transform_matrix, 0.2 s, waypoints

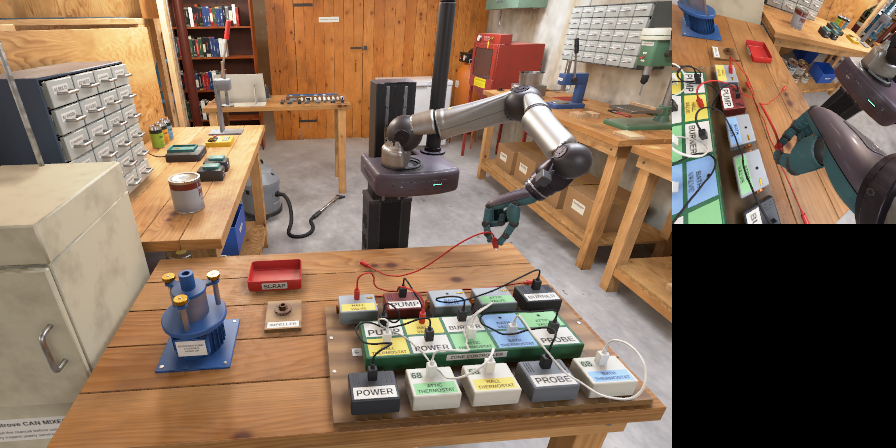R 512 94 197, 17 -16 -97, -75 -67 -3, 2, tips 15 35 124, 16 58 125, 7 45 63, -10 43 56, -22 42 51. Base. Camera 1284 -422 670, -88 14 -45, 16 99 -1
matrix: 0.643 -0.746 0.174 0.512 -0.729 -0.666 -0.158 0.094 0.234 -0.025 -0.972 0.197; gripper: 0.002; thumb: 0.015 0.035 0.124; index: 0.016 0.058 0.125; middle: 0.007 0.045 0.063; ring: -0.010 0.043 0.056; little: -0.022 0.042 0.051
base: 0.000 0.000 0.000

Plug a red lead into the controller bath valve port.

matrix: 0.690 -0.654 0.310 0.586 -0.563 -0.754 -0.338 0.073 0.455 0.059 -0.888 0.184; gripper: 0.000; thumb: 0.017 0.049 0.119; index: 0.019 0.046 0.120; little: -0.021 0.041 0.052
